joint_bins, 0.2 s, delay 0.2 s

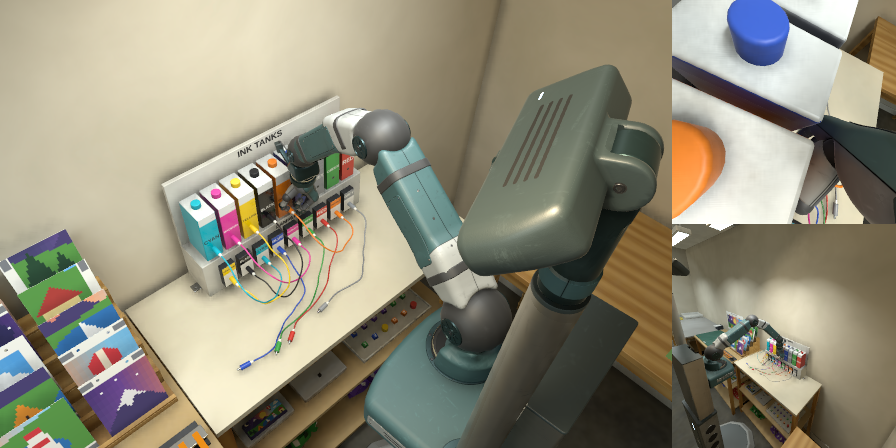R joints 14 51 84 39 99, 660 -118 152, 33 53 -78, -25 -75 -61, 0, tips 16 35 106, 19 56 108, 7 45 62. Torso joints 788. Base. Camera -110 531 1197, 46 -50 -74, -73 -68 1

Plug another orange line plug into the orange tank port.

128 125 138 109 129 0 128 128 128 128 128 128 128 128 128 128 128 128 128
